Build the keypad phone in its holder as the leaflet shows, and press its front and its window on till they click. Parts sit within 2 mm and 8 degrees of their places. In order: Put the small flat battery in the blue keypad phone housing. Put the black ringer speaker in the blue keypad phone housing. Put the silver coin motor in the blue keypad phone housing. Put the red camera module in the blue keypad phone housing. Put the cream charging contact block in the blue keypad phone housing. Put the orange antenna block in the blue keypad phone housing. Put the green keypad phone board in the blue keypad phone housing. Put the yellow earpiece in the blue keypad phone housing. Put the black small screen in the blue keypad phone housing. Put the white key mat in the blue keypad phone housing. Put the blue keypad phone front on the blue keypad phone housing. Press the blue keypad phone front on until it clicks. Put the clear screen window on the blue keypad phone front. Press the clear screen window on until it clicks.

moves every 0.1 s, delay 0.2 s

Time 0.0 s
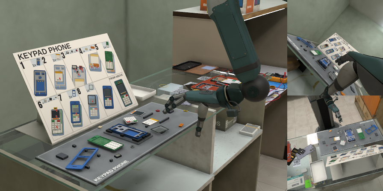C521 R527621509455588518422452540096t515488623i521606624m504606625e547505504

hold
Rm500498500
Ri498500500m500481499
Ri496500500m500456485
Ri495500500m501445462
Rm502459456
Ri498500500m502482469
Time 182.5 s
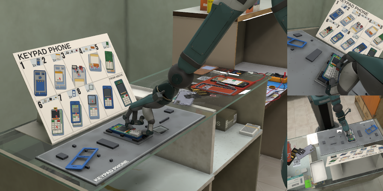C521 R492635518483597483425499566023t516521606i517573608m506544567e575515489

hold
Rt500501500i501498500
Rt500500499i500499500
Rt500498500i500502500
Rt499496501i499505500
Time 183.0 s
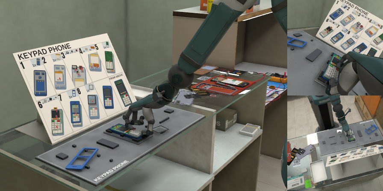C521 R492635518483597483425499566023t516521606i517573608m506544567e575515489

Rt499496501m500500501
Rm500500503
Rt499498500
hold
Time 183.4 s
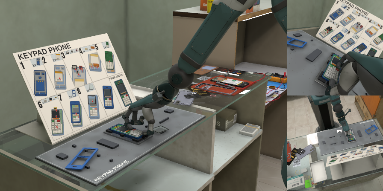C521 R492635518483597483425499566027t516518607i516576608m506544567e575515489

Rt500498500
hold
R500499500
R500496500t500498500
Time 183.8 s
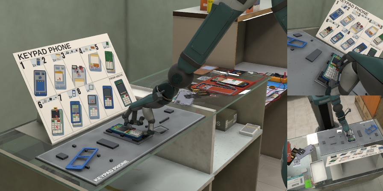C521 R492634518483597483425499566029t515516607i516578608m506544570e575515489

R500492500501499500500t501500500m500499501
R501487501501498499500t500501500m500499502
R501486503502497498500m500500503
R502487504502496497500
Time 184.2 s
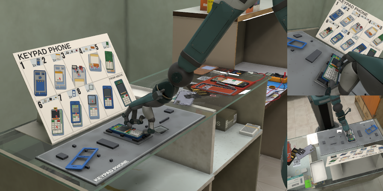C521 R492633518483597483424499565031t516515607i516578608m506544571e576515489

R502491504502496496500m500500502
R501496503502497497500
R501499503
hold
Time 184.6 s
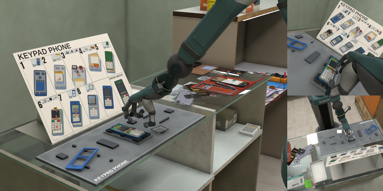C521 R493628519488598485421500562030t515516607i516578608m506544574e580513488

hold
R500500500
hold
hold
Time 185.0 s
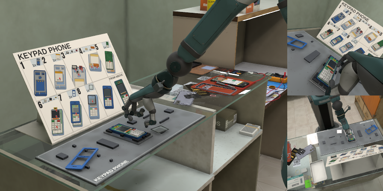C521 R494628520490598486420500561029t515516607i516578608m506543574e580513488

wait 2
R496500496500498499500t500497502i500503502
R491499492500497499500
R484499484500495499500
R476499477499493498500
R469500471499492497500i499500501
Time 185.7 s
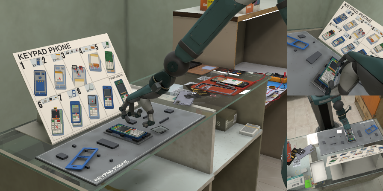C521 R491627518491599486419501558033t515514609i516580610m506543574e579513487

R465501467499491497500
R464502465500490497500
R463502464500490497500
R463502463500491497500
